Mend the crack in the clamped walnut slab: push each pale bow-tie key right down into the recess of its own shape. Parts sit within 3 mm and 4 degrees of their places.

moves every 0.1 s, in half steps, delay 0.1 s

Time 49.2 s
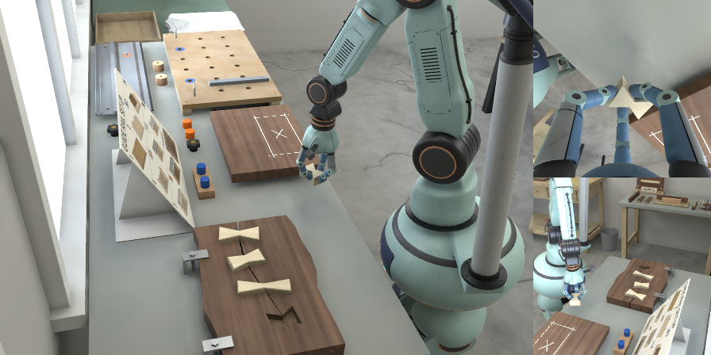C536 R537706547500600501438499579021t500483645i516510646m483511646e573571519

R478476405500468500500
R476496396498466499500
R478504395498464499500
R476506396497460500500
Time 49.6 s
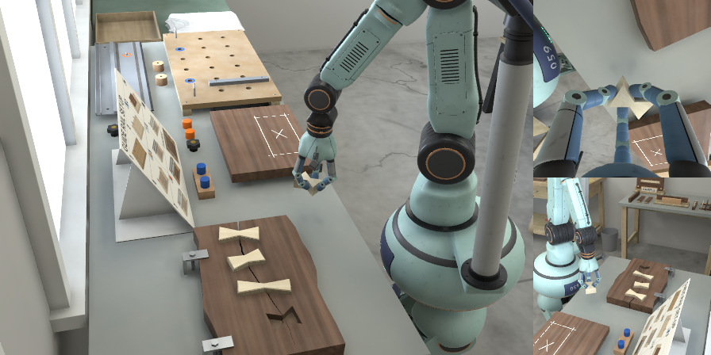C536 R532701526500600501421499562021t500483645i516510646m483511646e582569511

R478506395497458500500
R478506398497458500500
R476506396497458500500
R478506398498458499500
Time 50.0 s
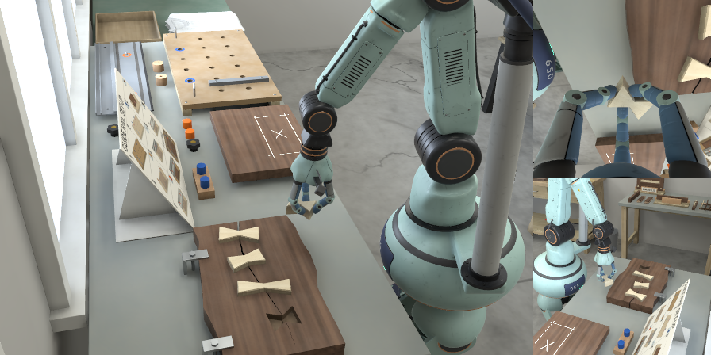C536 R528702504500600501406499534021t500483645i516510646m483511646e580569509

R478506395498456499500
R478506395497458500500
R476506396497460500500
R478506398497460500500
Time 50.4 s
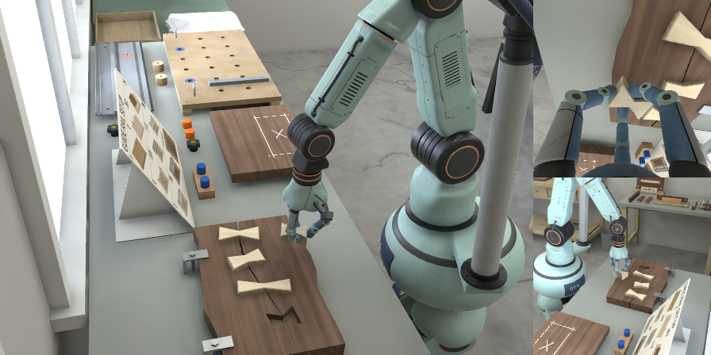C536 R523703482500600501400500504021t500483645i516510646m483511646e573571504

R477506392498460499500
R477506392498464499500
R478506395497470500500
R478506400497474500500
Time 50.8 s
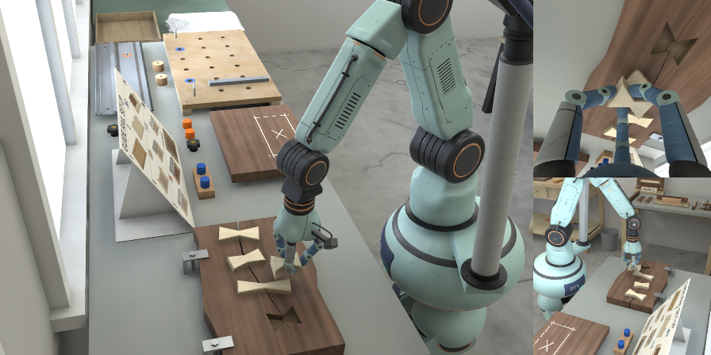C536 R518704459500600501403500476021t500483645i516510646m483511646e564575495

R483506421498480499500
R488504445498488499500
R494502474
R499500492
